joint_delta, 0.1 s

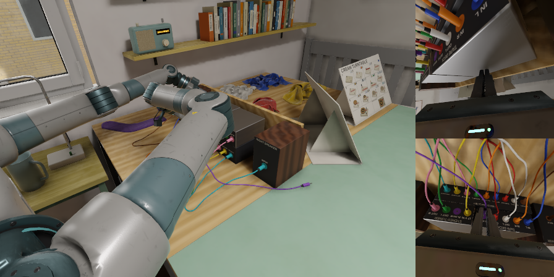R joints 92 -8 -98 68 53 -87 97, 772 113 130, 63 -21 -74, 32 95 0, 10. L joints 83 16 -66 28 113 -59 -61, 941 125 175, 44 -70 -56, 85 53 1, 3. Torso joints 665. Base. Camera 98 -420 595, 69 50 -53, 56 -83 -7

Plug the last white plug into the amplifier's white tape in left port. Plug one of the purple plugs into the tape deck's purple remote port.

R499500499491500506493490 L499484494466495489487503 T499 B500500500
